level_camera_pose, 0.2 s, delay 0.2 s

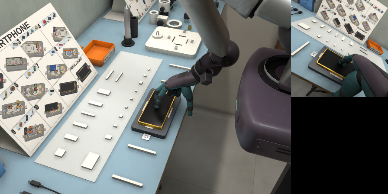R 94 634 664, -7 98 -16, -94 -1 35, 90, tips 15 -6 124, 24 100 125, 7 100 124, -10 40 66, -22 39 60. Camera 674, 0 66 75, 100 -1 0
R524658416493598484406499535090t500500500i500500500m500500500r500500500l500500500

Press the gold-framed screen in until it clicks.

R524655416494598483406500534090m498500501l500500499
